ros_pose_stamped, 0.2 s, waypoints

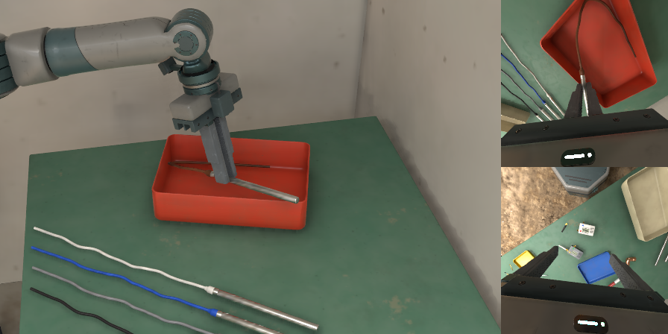R 634 127 1029, 0 0 -100, 0 100 0, 128. L 380 815 910, 26 -5 -96, 15 99 -1, 11. Camera 871 -61 1727, -35 70 -63, 89 46 1
right_pose: {position: {x: 0.6336, y: 0.1273, z: 1.0294}, orientation: {x: 0.000, y: -1.000, z: 0.001, w: 0.001}}
right_gripper: {position: 0.1280}
left_pose: {position: {x: 0.3796, y: 0.8146, z: 0.9100}, orientation: {x: 0.076, y: 0.988, z: -0.014, w: 0.135}}
left_gripper: {position: 0.0110}

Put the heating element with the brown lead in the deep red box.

right_pose: {position: {x: 0.6336, y: 0.1273, z: 1.0291}, orientation: {x: 0.000, y: -1.000, z: 0.001, w: 0.000}}
left_pose: {position: {x: 0.3586, y: 0.8358, z: 0.8844}, orientation: {x: -0.032, y: 0.993, z: -0.001, w: 0.118}}
left_gripper: {position: 0.0000}
